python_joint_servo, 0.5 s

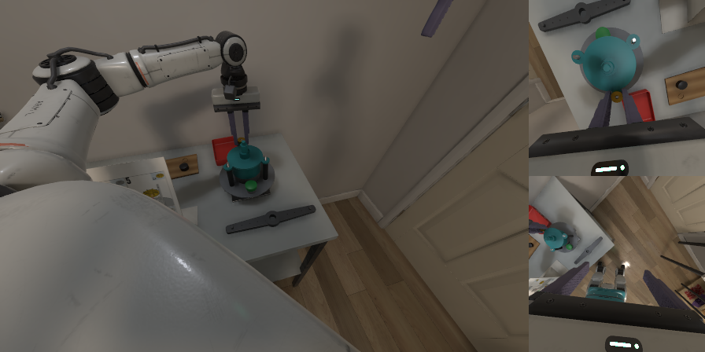R joints 147 -3 -124 45 153 -110 42, 439 -31 1335, 0 0 -100, 0 -100 0, 128. L joints 95 61 -91 87 92 -94 -111, 494 392 998, 0 0 -100, -69 72 0, 25. Torso joints 396. Base. Head 35 48. Camera 135 45 1363, 55 38 -74, 57 -82 0
right.servo_j([2.563, -0.054, -2.162, 0.789, 2.667, -1.924, 0.731])
right.gripper.move(0.128)
left.servo_j([1.659, 1.069, -1.581, 1.512, 1.610, -1.642, -1.935])
left.gripper.move(0.025)
torso.move(0.396)
base.move(0.000, 0.000, 0.000)
head.move(0.610, 0.838)

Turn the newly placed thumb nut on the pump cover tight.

right.servo_j([2.563, -0.057, -2.162, 0.780, 2.667, -1.930, 0.729])
left.servo_j([1.679, 1.069, -1.600, 1.512, 1.617, -1.641, -2.585])
left.gripper.move(0.037)
torso.move(0.395)
head.move(0.609, 0.837)
